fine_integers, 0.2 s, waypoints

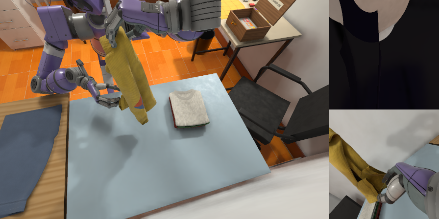R 491 26 189, 20 97 -15, 98 -20 0, 37, tips 15 21 124, 21 73 125, 4 74 125, -12 74 122. L 540 84 499, -14 -67 -73, 13 72 -69, 4, tips 16 -33 125, 21 -52 126, 3 -52 126, -12 -47 122. Base. Camera 908 109 758, -46 15 -88, 25 97 4
49146,2578,18878,-14768,-12058,-12722,3729,1513,2100,12385,2082,7283,12524,400,7375,12508,-1203,7387,12164,54007,8421,49859,-2683,-28369,11236,393,1645,-3267,12517,2086,-5154,12601,326,-5167,12584,-1247,-4709,12169,0,0,0

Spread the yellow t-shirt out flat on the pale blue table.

49184,2505,18821,-14752,-12043,-12700,3712,1527,2074,12388,2079,7240,12548,398,7369,12503,-1207,7380,12168,54073,8314,49851,-2689,-28374,11218,0,1592,-4763,12070,2007,-4196,12234,389,-4793,12370,-1291,-4668,12174,-7,14,-1
